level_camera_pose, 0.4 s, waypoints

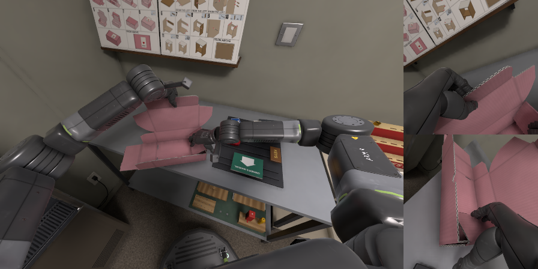R 6 524 399, 5 97 24, -92 -5 38, 96, tips 15 -12 123, 20 103 125, 4 107 125, -12 107 122, -28 104 102. L -109 325 480, 11 96 25, 4 25 -97, 0, tips 15 -40 124, 21 -53 124, 4 -52 124, -13 -50 122, -27 -50 108. Base. Head -12 44. Camera 1380, 1 73 68, 100 -1 0
R502631350505597524408495538096t500500500i500500500m500500500r500500500l500500500 L473581370511596525504525403000t500500500i500500500m500500500r500500500l500500500 B500500500 E500500

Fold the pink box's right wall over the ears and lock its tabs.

R498631345511596525424492565096i500503499m500498501r500499500 L472582370511596525505525403000t503465481i499519490m501509496r501504498
